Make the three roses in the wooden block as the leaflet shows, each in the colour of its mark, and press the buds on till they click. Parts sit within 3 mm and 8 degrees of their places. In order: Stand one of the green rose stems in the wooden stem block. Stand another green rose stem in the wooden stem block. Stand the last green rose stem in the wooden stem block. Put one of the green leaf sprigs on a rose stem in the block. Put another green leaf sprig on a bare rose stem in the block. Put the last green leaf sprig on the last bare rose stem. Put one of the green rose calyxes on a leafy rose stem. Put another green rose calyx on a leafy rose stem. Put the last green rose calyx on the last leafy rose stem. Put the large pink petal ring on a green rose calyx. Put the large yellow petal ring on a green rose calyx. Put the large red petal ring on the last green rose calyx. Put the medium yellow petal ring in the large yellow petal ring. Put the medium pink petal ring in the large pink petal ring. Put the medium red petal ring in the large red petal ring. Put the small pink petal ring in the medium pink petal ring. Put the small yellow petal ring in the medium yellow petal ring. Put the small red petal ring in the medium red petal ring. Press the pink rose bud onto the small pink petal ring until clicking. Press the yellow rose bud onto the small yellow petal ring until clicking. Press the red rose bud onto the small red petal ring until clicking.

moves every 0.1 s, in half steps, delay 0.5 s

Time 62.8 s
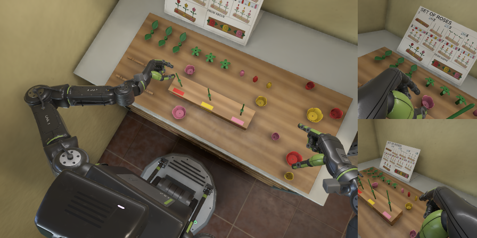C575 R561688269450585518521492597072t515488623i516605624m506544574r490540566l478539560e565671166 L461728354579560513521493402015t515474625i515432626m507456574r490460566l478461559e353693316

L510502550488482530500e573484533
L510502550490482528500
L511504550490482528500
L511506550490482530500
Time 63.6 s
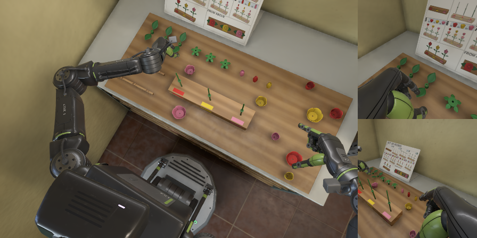C575 R561688269450585518521492597072t515488623i516605624m506544574r490540566l478539560e565671166 L465731378538591514551492414015t515474625i515432626m507456574r490460566l478461559e383689329

L504522528494488519500
L500528511498494510500
L497522503
L496510500
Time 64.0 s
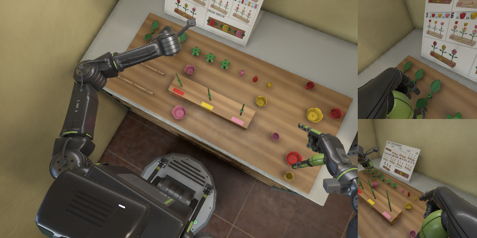C575 R561688269450585518521492597072t515488623i516605624m506544574r490540566l478539560e565671166 L467734388516598509561497421015t515474625i515432626m507456574r490460566l478461559e403687331

hold
hold
hold
L494510504
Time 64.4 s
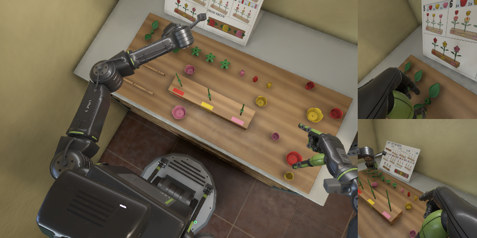C575 R561688269450585518521492597072t515488623i516605624m506544574r490540566l478539560e565671166 L467739391509599507565500424015t515474625i515432626m507456574r490460566l478461559e412688330

L490524509
L490534509
L493536506e508510497
L497530503
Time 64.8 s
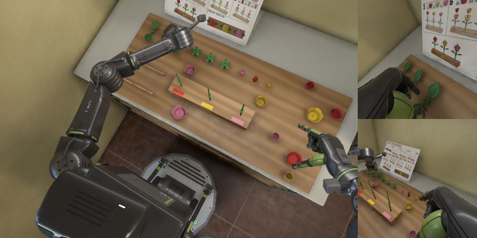C575 R561688269450585518521492597072t515488623i516605624m506544574r490540566l478539560e565671165 L467739391509599508565500424015t515474625i515432626m507456574r490460566l478461559e412688330

L498522499
L496514498
hold
hold
